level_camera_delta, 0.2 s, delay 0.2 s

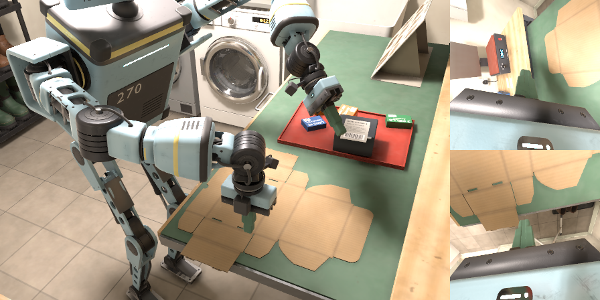R 18 720 687, -1 100 0, 90 1 -45, 0. L 251 593 876, 36 57 -73, -26 82 51, 0. Base. Camera 1662, -3 59 81, 100 5 0

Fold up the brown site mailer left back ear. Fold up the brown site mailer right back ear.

R500499500 L500532522513487517501 B500500500
